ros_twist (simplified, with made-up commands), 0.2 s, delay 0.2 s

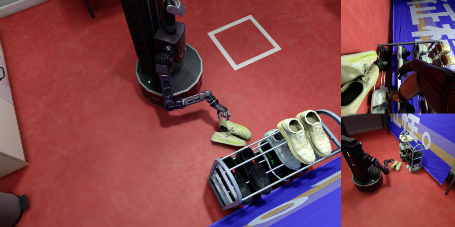R 523 -246 217, 36 -64 -68, 93 23 28, 36, tips 12 15 105, 20 64 105, 5 64 106, -8 33 56, -18 33 51. Base. Camera 563 -955 1743, -23 36 -90, 91 41 -7

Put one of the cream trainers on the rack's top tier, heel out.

twist: {linear: {x: 0.000, y: 0.000, z: 0.000}, angular: {x: 0.00, y: 0.00, z: 0.00}}
gripper: {position: 0.036}
thumb: {thumb_x: 0.000, thumb_y: 0.000, thumb_z: 0.000}
index: {index_x: 0.000, index_y: 0.000, index_z: 0.000}
middle: {middle_x: 0.000, middle_y: 0.000, middle_z: 0.000}
ring: {ring_x: 0.000, ring_y: 0.000, ring_z: 0.000}
little: {little_x: 0.000, little_y: 0.000, little_z: 0.000}
cmd_vel: {linear: {x: -0.076, y: -0.072}, angular: {z: 0.12}}
